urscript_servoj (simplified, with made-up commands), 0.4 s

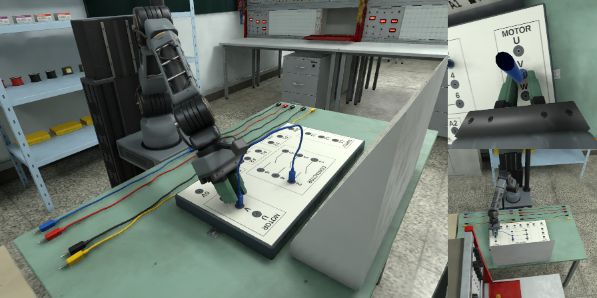R joints 26 28 97 28 29 -47, 587 -206 62, 52 0 -85, -1 -100 0, 22. Torso joints 341. Base. Camera 906 -588 431, -59 66 -46, 76 64 -5
servoj([0.4458, 0.4874, 1.6931, 0.4820, 0.5017, -0.8118])
rq_move(196)
set_torso([0.341])
set_base([0.000, 0.000, 0.0000])

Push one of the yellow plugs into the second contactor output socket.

servoj([0.4455, 0.4247, 1.7147, 0.3605, 0.5630, -0.6494])
set_base([0.000, 0.000, 0.0004])
